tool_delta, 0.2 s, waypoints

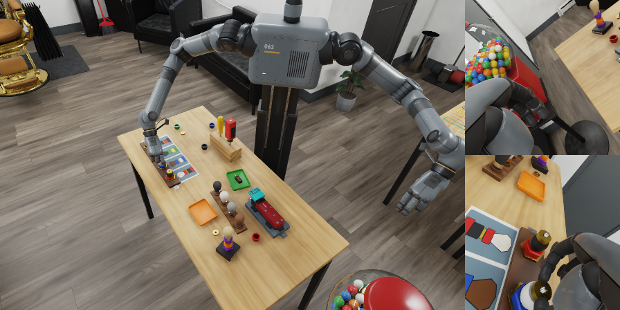R -339 1010 1003, 0 100 1, 31 0 -95, 9, tips 17 28 107, 25 62 109, 6 45 65, -13 42 58. L 599 780 585, 0 100 0, 77 0 63, 58, tips 17 -10 124, 27 -84 125, 6 -85 125, -13 -40 66. Base. Camera 1064, 1 69 72, 100 -1 0

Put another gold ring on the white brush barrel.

R500500504500500500496t501502499i500496499m500500500r500499501 L500500500500500500501t500500500i500500500m500499500r500500499 B500500500
